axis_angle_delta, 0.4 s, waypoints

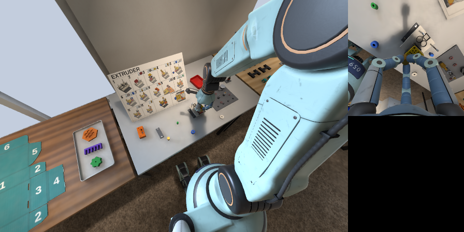R 337 -65 891, 1 0 -100, 43 -90 0, 10, tips 0 -13 146, 11 3 146, -11 8 146. Base. Head -17 61. Camera 38 191 1450, 46 -14 -88, -30 -95 0

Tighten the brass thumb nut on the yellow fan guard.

position: -0.1 -0.1 0.0; rotation: 0.00 0.00 1.00 7.2; gripper: 1.9; thumb: 0.0 -0.5 0.1; index: 0.5 0.2 0.1; middle: -0.5 0.3 0.0
